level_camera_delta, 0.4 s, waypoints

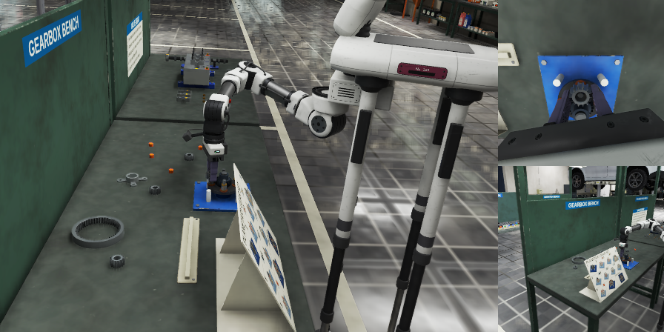R -74 700 1479, 0 100 0, -29 0 96, 37. Base. Camera 786, 3 41 91, 100 -7 0

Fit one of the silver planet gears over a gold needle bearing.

R501521499500500500493 B500500500
